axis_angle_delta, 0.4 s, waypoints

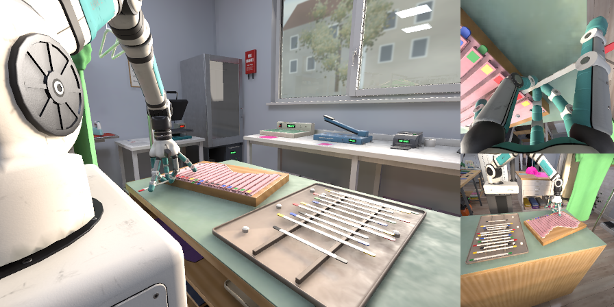R 431 525 40, 4 1 -100, -30 95 0, 11, tips 0 -12 146, 104 -34 137, 8 12 146, -8 11 147, -106 -34 135. Base. Camera 100 -234 299, 62 75 -21, 77 -64 -2

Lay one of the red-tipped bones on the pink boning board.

position: 0.6 0.2 0.1; rotation: 0.52 -0.85 -0.09 0.3; gripper: 0.0; thumb: 0.0 0.3 -0.1; index: 0.4 -0.1 -0.4; middle: -0.1 -0.1 -0.1; ring: 0.0 -0.3 -0.1; little: 0.0 0.0 0.0
base: 0.0 0.0 0.0
